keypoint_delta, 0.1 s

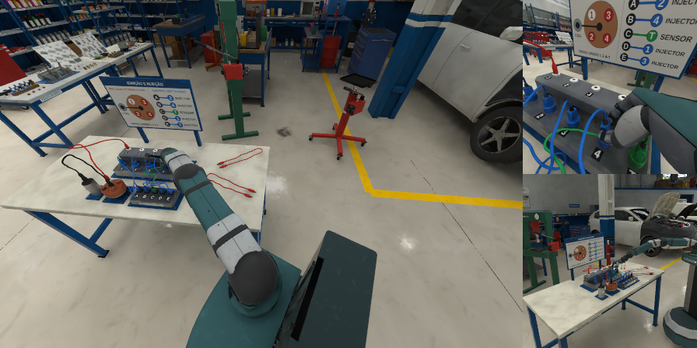R -563 721 780, -57 82 2, -3 -5 100, 5, tips 15 33 124, 16 61 126, 7 45 62. Base. Head -61 46. Camera 1626, 0 72 69, 100 0 0

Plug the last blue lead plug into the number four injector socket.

R495500504507504498507506488t501513496i502486495m500500500 B500500500
